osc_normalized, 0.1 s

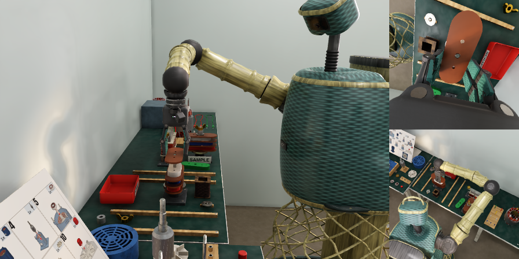R 615 96 169, 0 0 -100, 99 -14 0, 56. Base. Camera 676 1158 534, -11 -96 -27, -99 11 2

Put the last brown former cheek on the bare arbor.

[0.002, 0.000, -0.012, 0.000, 0.000, 0.000, 0.15, 0.000, 0.000, 0.000]
